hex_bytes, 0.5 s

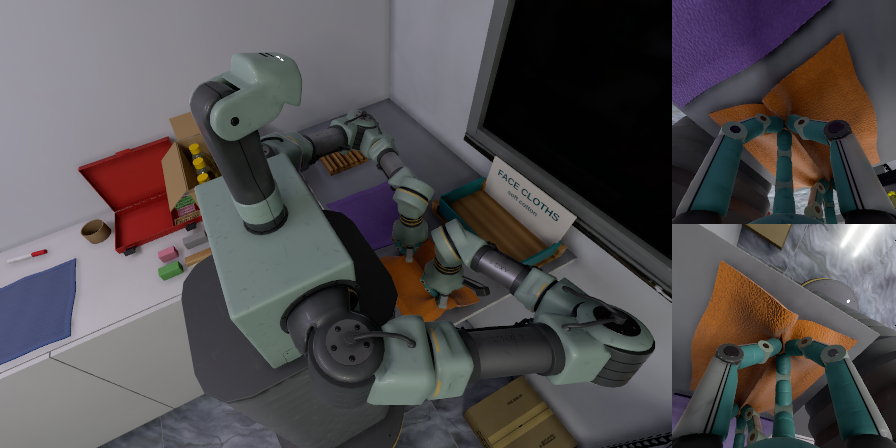R 173 806 401, -1 100 0, -92 -1 -39, 5, tips 0 -12 144, 8 5 143, -9 4 143. L 114 805 538, 0 100 -1, 92 0 38, 5, tips 0 11 144, 7 -5 143, -10 -5 144. Base. Camera 851, -9 77 63, 99 12 0

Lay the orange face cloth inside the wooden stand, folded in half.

72569341380480B7A5F908008008008008008008008008008849424197F2813782F8A800800800800800800800800800800800800
